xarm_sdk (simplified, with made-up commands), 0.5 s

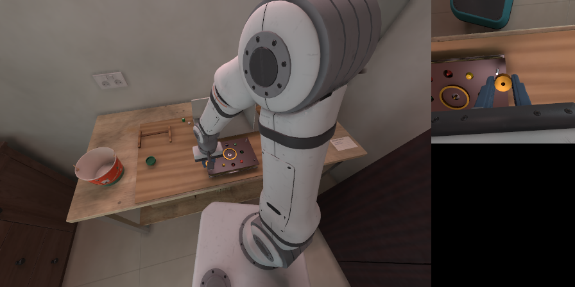R 326 214 932, 0 1 -100, -31 95 1, 27. Base. Head 5 54. Camera -4 156 1543, 59 5 -81, 8 -100 0
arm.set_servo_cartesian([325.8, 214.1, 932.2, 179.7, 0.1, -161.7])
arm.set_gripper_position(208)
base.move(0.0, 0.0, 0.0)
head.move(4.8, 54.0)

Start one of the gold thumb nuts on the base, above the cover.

arm.set_servo_cartesian([329.5, 203.3, 914.5, 180.1, 0.1, -157.1])
arm.set_gripper_position(6)
base.move(-0.2, 0.0, 0.0)
head.move(4.7, 54.0)
